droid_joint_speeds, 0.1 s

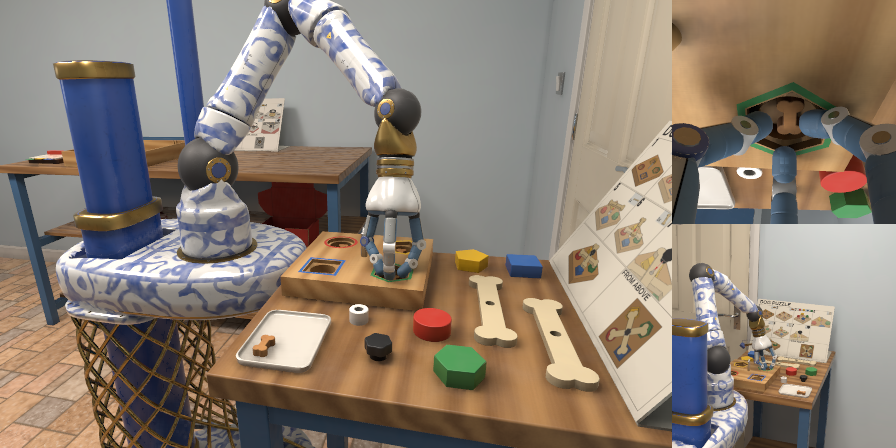R joints -52 30 -66 123 19 42 2, 428 -83 46, 1 -26 -97, 90 -42 12, 22, tips 0 -18 146, 18 11 147, -16 10 147. Torso joints 509. Base. Camera 524 -727 336, -26 91 -31, 96 27 -2

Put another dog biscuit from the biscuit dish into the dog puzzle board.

[-0.09, -0.12, -0.16, -0.01, -0.13, 0.10, 0.02, 0.84, 0.000, 0.000, 0.000, 0.000, 0.000, 0.000, 0.000, 0.000, 0.000, 0.000, 0.000, 0.000, 0.00]
